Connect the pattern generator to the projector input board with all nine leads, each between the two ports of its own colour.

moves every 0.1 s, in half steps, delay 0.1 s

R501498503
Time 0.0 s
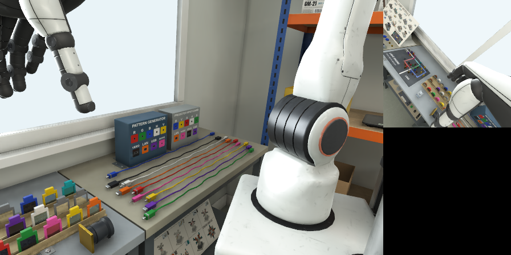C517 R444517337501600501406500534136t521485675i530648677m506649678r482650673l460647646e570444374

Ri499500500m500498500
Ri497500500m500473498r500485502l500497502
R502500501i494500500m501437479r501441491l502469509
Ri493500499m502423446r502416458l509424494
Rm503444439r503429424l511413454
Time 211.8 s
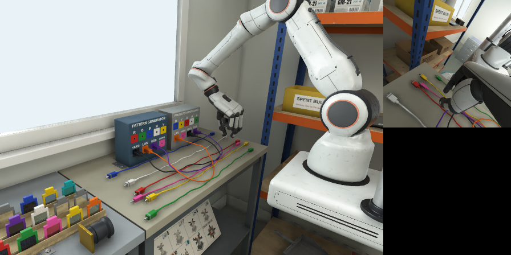C517 R548587514507599512588499452004t522547677i523582679m509562606r486557594l469555584e568463453

R541516535500518500500t500504500i500499500m500499500r499500500l501500500
R526510522501510501500t500506499i500497499m500500499r500500499
R511504509t501510497i502492497m500500496r500501497l500501498
R504500502t500500501i500503501m500500501r500500501l500500501
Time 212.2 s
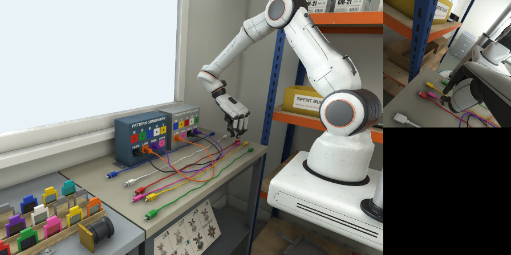C517 R556590521508599511581500441000t522554675i524575676m509562604r486557592l470556584e571467461

Rt500499501i500502501m500500501r500500501l500500501
Rt499500501i499501501m500500496r500500496l500501497
Rt499500501i499503501m500500501r500500501l500500501
hold
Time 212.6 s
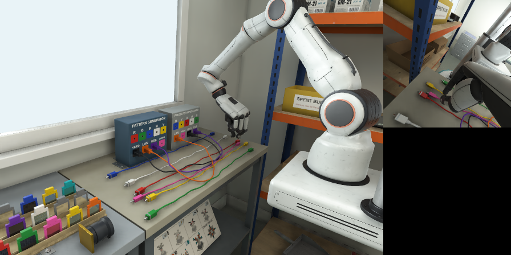C517 R556590521508599511581500442000t522553676i523576677m509562602r486558591l469556582e570467461

R502498496m500500503r500500503l500500502
Rm500500501r500500501l501500501
Rl501500500
hold
hold
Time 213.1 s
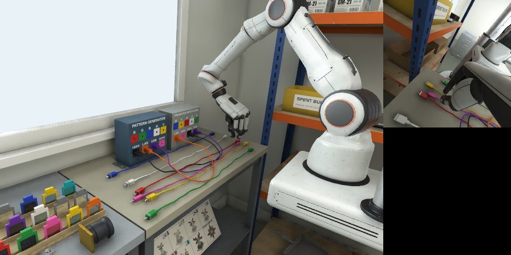C517 R556590521508599511581500442000t521552677i523580678m509562605r486557594l470556585e570467461

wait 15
R508506506
R518514513
R525520521
R525524523
R518526516
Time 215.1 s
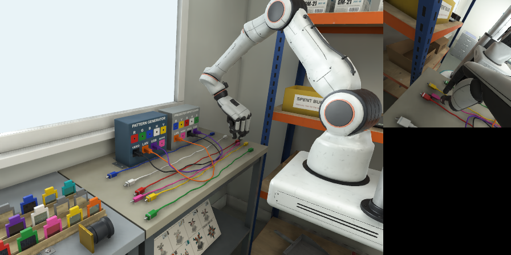C517 R559593524509599511581500442000t521552677i523580678m509562605r486557594l470556585e571468463

R508522506
R503512500
R501504499
R501502499
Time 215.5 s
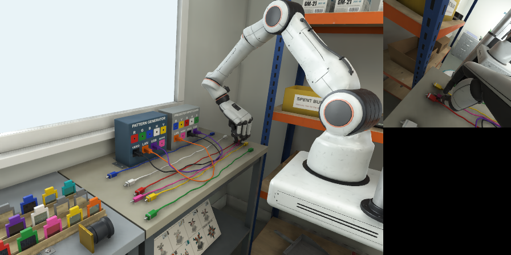C517 R562598526508599511581500442000t521552677i523580678m509562605r486557594l470556585e571471466

R500502500
R501504499
hold
R500502497
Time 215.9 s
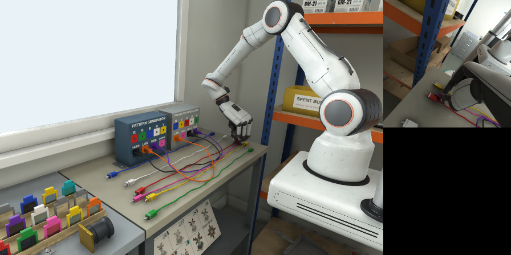C517 R562599526508599511581500442000t521553677i523580678m509562605r486557594l470556585e571471466

hold
Rt501499500
Rt500499500
Rt500497499i500502499
Rt500494499i500504499
R500502500t500493500
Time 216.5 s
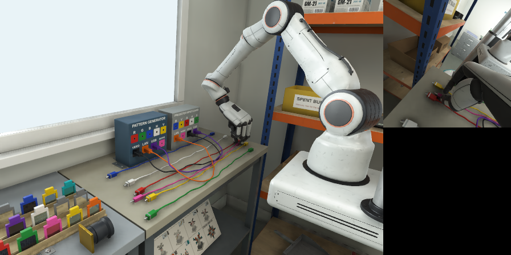C517 R561599526508599511581500442000t522553676i523580678m509562605r486557594l470556585e570471466

R499502501i499503501
R499504501t499496501
R499506501t500498500
R499506501
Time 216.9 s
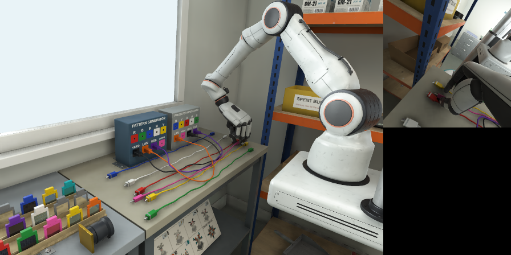C517 R561600527508599511581500442007t521545677i522585679m509562605r486557594l470556585e570472467

R500508500t500501500
R501508499t500502500
hold
Rt500502501
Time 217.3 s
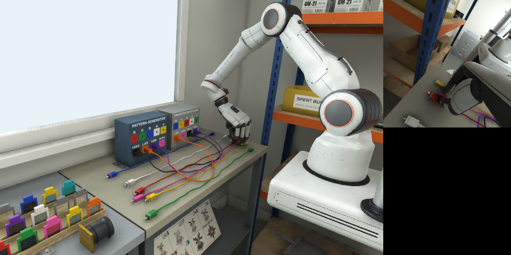C517 R560601527508599512581500442006t521546676i522585679m509562605r486557594l470556585e570473467

hold
hold
Rt500502500
hold
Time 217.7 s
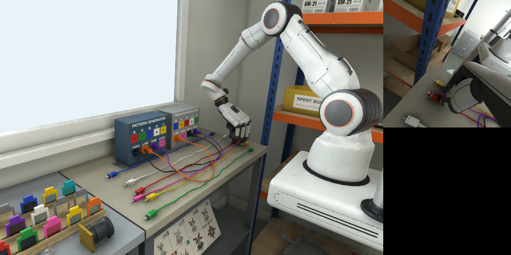C517 R560601527508599512581501442004t521547677i522585679m509562605r486557594l470556585e570472467

hold
R503504497
hold
hold
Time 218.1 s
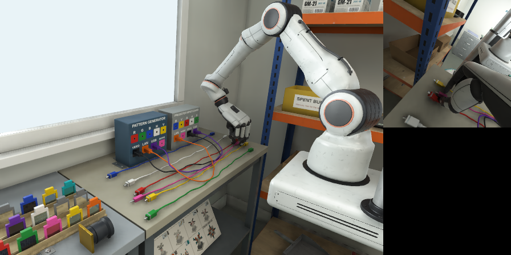C517 R560601527508599512581501442004t521548677i522585679m509562605r486557594l470556585e570473467

hold
hold
Rt500507500i501494500
Rt500506500
Rt500502499i501493499
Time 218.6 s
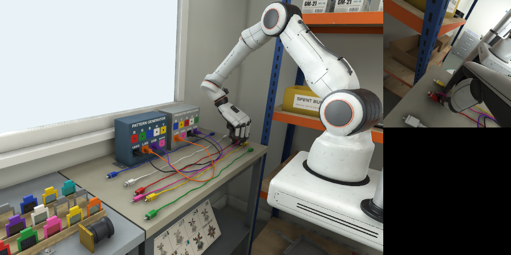C517 R560601527508599512581501442001t521549678i522582679m509562605r486557594l470556585e570473467

Rt500507498i501493498
Rt501517495i502484495m500500496r500500497l500500497
R503502497t502527491i504476491m500499495r500500496l501500496
Rt503529490i505474490r500500496
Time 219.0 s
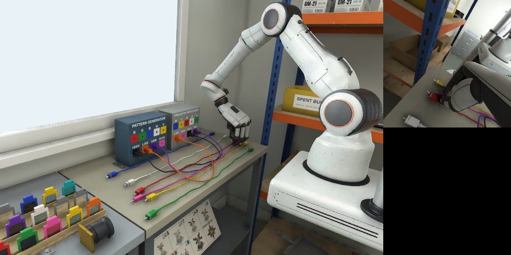C517 R560601527508599512581500442000t521550677i523579679m509562603r486557592l470556583e570473467

Rm500500495r500500496l501501496
Rt503529490m500500495r500500496
Ri501475489r500500496l501501497
Rm500500496r500501496l500501497
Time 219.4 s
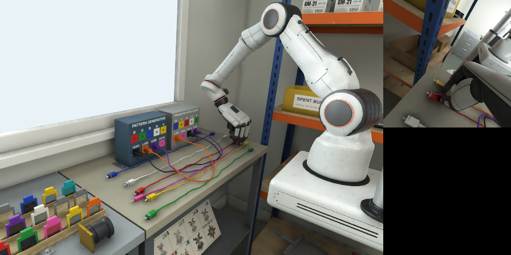C517 R560601527508599512581500442000t521551677i528578679m509561597r486557587l470557579e570473467

R503500497m500500496r500501496l500501497
R503490497
R502474496m500501496r499501496l500501497
R497458494501496499500
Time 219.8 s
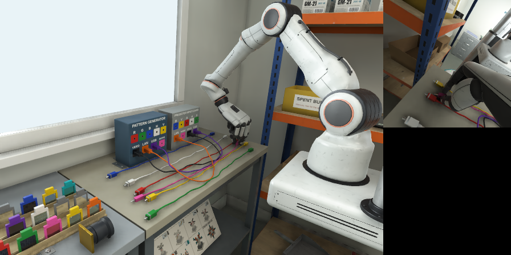C517 R560600527508599511581500442000t520551677i527578679m509561593r487558583l470558575e570473467

R492452491501490499500
R484464485500482500500m500502498r500502499l500501499
R479476481500474500500
R473484476501468499500
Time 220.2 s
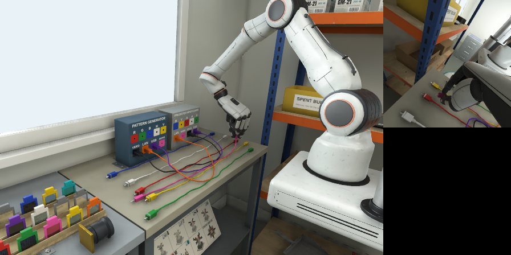C517 R558591525507599513587500451000t520551677i527578679m509563589r486559580l469559573e571467462

R470484473501466499500r499502499
R470484473501464499500
R470484473503464500500
R470484473501466501500
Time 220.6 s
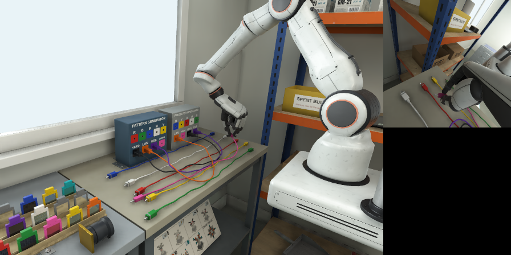C517 R551588520504599515597500476000t520552677i527578679m509564589r485561580l469560573e570462453

R470486473500466500500
R468488475501464499500
R468490475501464501500
R468492472501466501500
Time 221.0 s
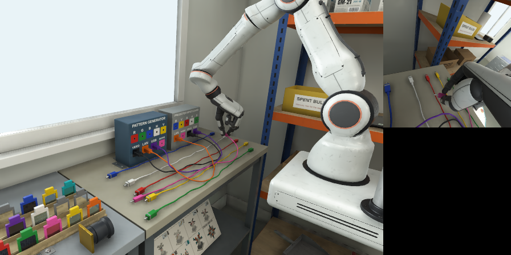C517 R543585514500599517600500503000t519552677i527578679m509564589r485561580l469560573e570458445

R467494471501466501500
R466496472501464501500
R465498475501464501500
R464502473503466500500
